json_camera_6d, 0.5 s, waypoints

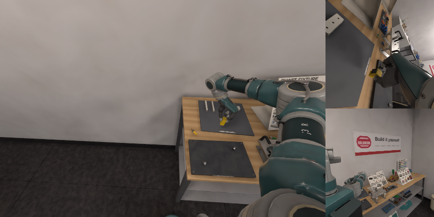R 331 61 710, -11 86 49, 94 26 -24, 6, tips 16 32 124, 18 61 126, 6 45 62, -10 42 56, -22 42 51. Base. Head -20 47. Camera 664, 0 -68 -73
{"arm": {"position": [0.331, 0.061, 0.710], "rotation": [0.334, -0.433, 0.837, 0.936, 0.257, -0.241], "gripper": 0.006, "thumb": [0.016, 0.032, 0.124], "index": [0.018, 0.061, 0.126], "middle": [0.006, 0.045, 0.062], "ring": [-0.010, 0.042, 0.056], "little": [-0.022, 0.042, 0.051]}, "base": [0.000, 0.000, 0.000], "head": [-0.349, 0.820]}

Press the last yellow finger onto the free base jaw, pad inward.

{"arm": {"position": [0.348, 0.015, 0.668], "rotation": [0.190, -0.572, 0.798, 0.981, 0.137, -0.136], "gripper": 0.000, "thumb": [0.020, 0.053, 0.116], "index": [0.019, 0.042, 0.118], "middle": [0.006, 0.045, 0.063], "ring": [-0.010, 0.043, 0.056], "little": [-0.021, 0.042, 0.051]}, "base": [0.000, 0.000, 0.000], "head": [-0.348, 0.820]}
